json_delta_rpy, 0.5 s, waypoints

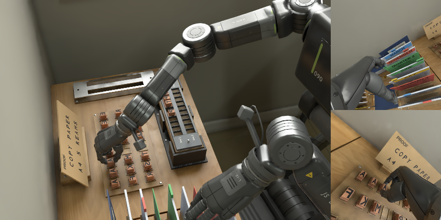R 688 -164 29, 0 0 -100, 99 -14 0, 5, tips 15 33 124, 15 62 126, 7 44 70, -10 40 62, -21 39 56. L 551 230 324, -1 0 -100, -100 0 1, 96, tips 15 12 123, 21 -106 124, 4 -106 125, -13 -107 122, -28 -104 102. Base. Camera 777 508 1015, -25 -61 -75, -93 37 1

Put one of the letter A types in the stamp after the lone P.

{"right": {"position": {"x": 0.3, "y": -0.5, "z": 33.0}, "grip": 0.00, "thumb": {"thumb_x": 1.8, "thumb_y": 14.9, "thumb_z": -4.7}, "index": {"index_x": 2.2, "index_y": -13.8, "index_z": -4.1}, "middle": {"middle_x": 0.1, "middle_y": 0.1, "middle_z": -5.9}, "ring": {"ring_x": 0.0, "ring_y": 0.1, "ring_z": -4.1}, "little": {"little_x": -0.4, "little_y": 1.3, "little_z": -4.1}}, "left": {"position": {"x": -0.1, "y": -0.1, "z": 0.0}}}
